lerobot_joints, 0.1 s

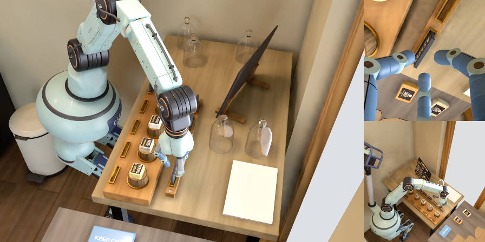R joints 45 24 81 8 69 -47, 375 -373 90, -3 1 -100, 100 -1 -3, 29, tips 0 -22 147, 20 11 146, -20 11 146. Torso joints 149. Base. Camera 555 -1059 1013, -16 67 -72, 97 23 0
{"j1.pos": 45.1, "j2.pos": 23.7, "j3.pos": 81.1, "j4.pos": 7.5, "j5.pos": 68.9, "j6.pos": -46.9, "grip.pos": 21, "thumb_x.pos": 0.0, "thumb_y.pos": -22.2, "thumb_z.pos": 146.6, "index_x.pos": 19.6, "index_y.pos": 11.5, "index_z.pos": 146.4, "middle_x.pos": -19.7, "middle_y.pos": 11.5, "middle_z.pos": 146.3, "t1.pos": 148.6, "forward.pos": 0.0, "left.pos": 0.0, "turn_left.pos": 0.0}

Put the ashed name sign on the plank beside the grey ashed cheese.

{"j1.pos": 44.9, "j2.pos": 24.1, "j3.pos": 81.4, "j4.pos": 7.5, "j5.pos": 68.2, "j6.pos": -47.3, "grip.pos": 21, "thumb_x.pos": 0.0, "thumb_y.pos": -22.2, "thumb_z.pos": 146.6, "index_x.pos": 19.7, "index_y.pos": 11.3, "index_z.pos": 146.9, "middle_x.pos": -19.7, "middle_y.pos": 11.6, "middle_z.pos": 146.3, "t1.pos": 148.6, "forward.pos": 0.1, "left.pos": -0.2, "turn_left.pos": 0.0}
